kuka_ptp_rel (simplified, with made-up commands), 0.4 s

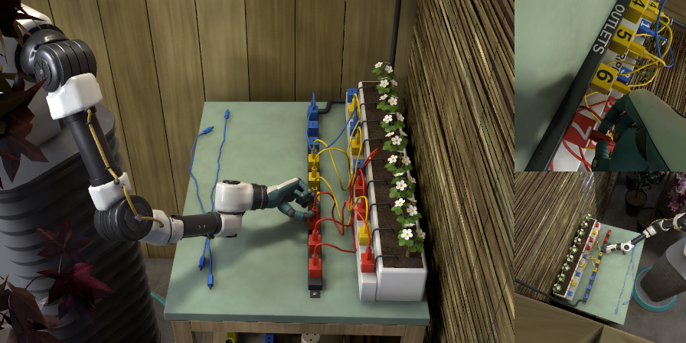R joints -15 30 75 -79 -33 44, 382 -542 65, 20 -94 -27, 98 21 1, 1, tips 14 36 105, 18 57 109, 6 46 63, -10 43 56, -22 42 51. Torso joints 439. Base. Camera -593 -1267 1242, 55 52 -65, 66 -75 -4

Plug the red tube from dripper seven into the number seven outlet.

PTP_REL {A1 -0.06, A2 0.15, A3 0.88, A4 1.36, A5 -0.16, A6 -1.46}
GRIP(0.0)
SET_thumb({thumb_x -7.1, thumb_y -19.8, thumb_z 13.0})
SET_index({index_x -5.0, index_y 20.2, index_z 17.1})
